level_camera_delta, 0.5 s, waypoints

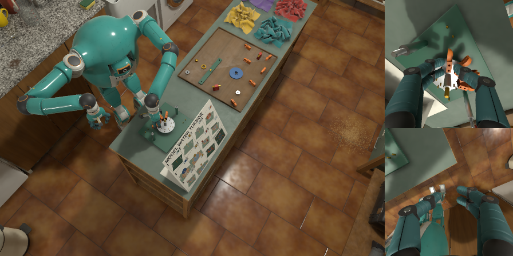R -448 1345 644, 1 100 0, -85 1 -53, 30, tips 0 -24 146, 12 23 147, -12 23 147. L -171 1434 695, 1 100 -3, -27 4 96, 16, tips 0 17 145, 12 -16 147, -12 -16 147. Base. Camera 1520, 2 91 42, 100 -2 0

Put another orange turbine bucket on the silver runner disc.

R500500500500500500501t500500500i500500500m500500500 L516459528500492500501t500500500i500500500m500500500 B500500500
